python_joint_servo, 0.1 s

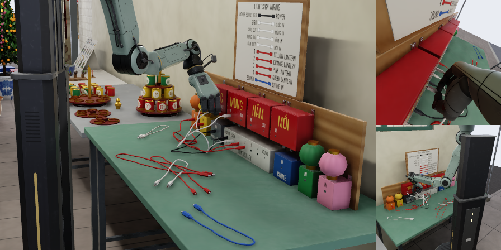R joints -55 11 86 -30 -103 124, 437 327 128, 15 24 -96, 36 -92 -17, 0, tips 22 45 129, 25 64 131, 8 54 76, -13 51 68. Torso joints 834. Base. Camera 313 -1598 546, 1 97 -23, 100 -1 2
arm.servo_j([-0.967, 0.199, 1.505, -0.516, -1.796, 2.163])
arm.gripper.move(0.000)
arm.move_thumb(0.022, 0.045, 0.129)
arm.move_index(0.025, 0.064, 0.131)
arm.move_middle(0.008, 0.054, 0.076)
arm.move_ring(-0.013, 0.051, 0.068)
torso.move(0.834)
base.move(0.000, 0.000, 0.000)

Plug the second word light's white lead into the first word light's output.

arm.servo_j([-0.965, 0.212, 1.488, -0.517, -1.787, 2.163])
arm.move_thumb(0.025, 0.066, 0.116)
arm.move_index(0.029, 0.043, 0.117)
arm.move_middle(0.008, 0.055, 0.075)
arm.move_ring(-0.013, 0.050, 0.068)
